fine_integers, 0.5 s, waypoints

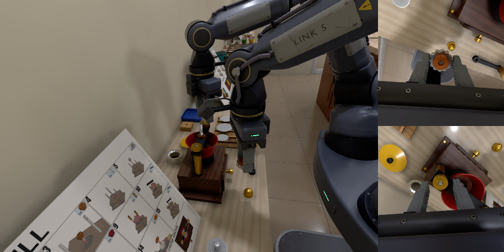R 515 -22 993, -1 -1 -100, -69 73 0, 39. L 395 128 956, 0 0 -100, 30 -95 0, 37. Base. Camera 394 531 1285, 26 -83 -50, -96 -25 -9
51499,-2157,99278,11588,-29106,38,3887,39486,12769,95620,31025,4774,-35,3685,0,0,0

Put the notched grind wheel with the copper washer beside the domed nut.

51572,-2078,97302,11327,-29289,-67,3887,38252,13661,92374,31386,-972,-27,2735,24,9,0
